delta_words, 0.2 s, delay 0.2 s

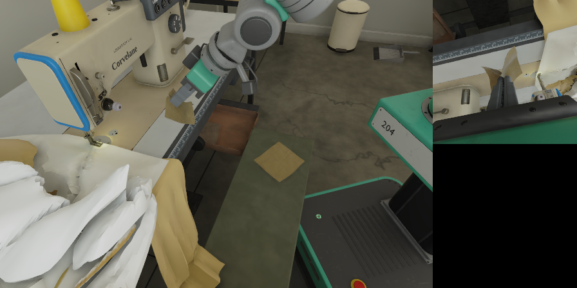R -105 360 487, -62 74 24, -35 0 -94, 2. Camera 1211, -3 73 69, 100 5 0

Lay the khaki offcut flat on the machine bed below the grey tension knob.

R left 62 down 13 near 9 tipaway 1 tipleft 1 close 2
